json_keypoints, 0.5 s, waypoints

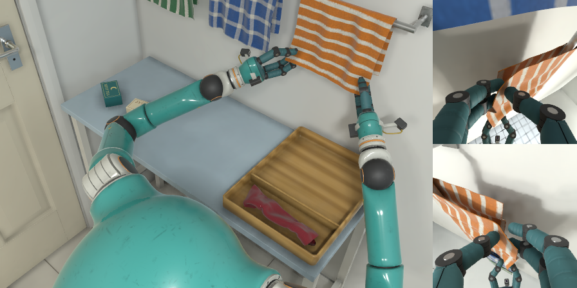R 662 -54 331, 69 61 38, 48 0 -88, 9, tips 0 -15 145, 12 12 147, -12 9 147. L 658 152 341, 68 -61 39, -50 0 87, 2, tips 0 8 146, 12 -9 147, -12 -12 147. Base. Camera -257 -363 966, 56 47 -68, 65 -76 1
{"right": {"points": [579.0, -127.8, 285.1, 655.1, -54.1, 343.4, 669.1, -54.2, 318.0], "thumb": [0.0, -15.4, 145.2], "index": [11.5, 12.4, 146.7], "middle": [-11.5, 9.0, 146.8]}, "left": {"points": [576.2, 225.7, 294.0, 652.9, 151.9, 350.4, 663.7, 151.9, 331.6], "thumb": [0.0, 8.1, 145.8], "index": [11.5, -8.9, 147.3], "middle": [-11.5, -12.4, 146.7]}, "base": [0.0, 0.0, 0.000]}

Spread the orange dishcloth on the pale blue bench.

{"right": {"points": [540.3, -128.1, 304.0, 621.9, -54.5, 353.1, 630.5, -54.6, 335.0], "thumb": [0.0, -7.9, 146.2], "index": [11.5, 2.2, 146.8], "middle": [-11.5, -0.4, 147.0]}, "left": {"points": [539.3, 226.1, 309.9, 619.6, 152.1, 360.6, 628.5, 152.2, 342.7], "thumb": [0.0, 2.1, 145.8], "index": [11.5, -3.7, 147.0], "middle": [-11.5, -2.6, 146.9]}, "base": [0.0, 0.2, 0.000]}
